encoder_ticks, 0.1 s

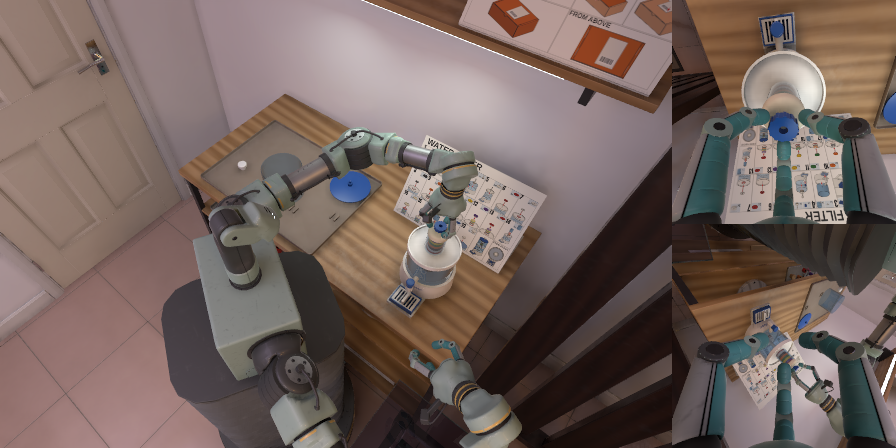R joints 60 79 -42 119 -74 91 103, 355 -250 298, -1 77 -64, -1 64 77, 40, tips 0 -28 147, 24 14 147, -24 14 147. L joints 98 16 -79 72 -134 132 154, 568 73 275, 0 0 -100, -81 59 0, 39, tips 0 28 146, 24 -14 147, -23 -14 146. Torso joints 342. Base. Camera 57 -494 1268, 20 55 -81, 94 -35 -2
2733,2944,1570,3407,1202,3081,3223,40,0,-28,147,24,14,147,-24,14,147,3164,2226,1145,2872,519,3545,3797,39,0,28,146,24,-14,147,-23,-14,146,342,0,0,2048

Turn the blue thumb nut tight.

2733,2944,1570,3407,1202,3081,3223,40,0,-29,147,24,14,147,-25,14,147,3165,2226,1144,2871,520,3546,3795,35,0,25,146,20,-12,147,-20,-12,146,342,0,0,2048
